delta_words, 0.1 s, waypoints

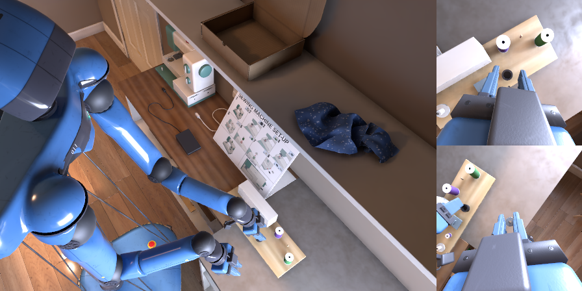R 66 1237 361, 49 86 -10, -20 1 -98, 19. L 176 1307 529, 49 87 -5, -9 0 -100, 44. Base. Camera 2168, 0 81 59, 100 0 0

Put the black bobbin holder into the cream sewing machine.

R right 0 close 19 L down 17 near 1 B500500500
